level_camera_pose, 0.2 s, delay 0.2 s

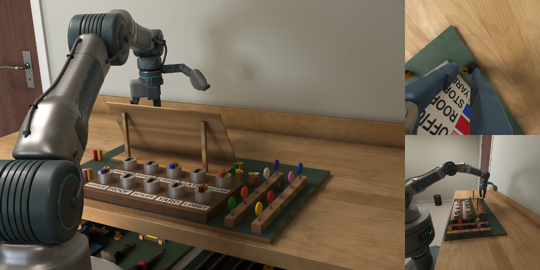R -157 431 1445, 0 100 0, 99 0 17, 30. Camera 498, -1 30 95, 100 5 0
R461608611500600500599500517030

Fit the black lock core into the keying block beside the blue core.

R461611611
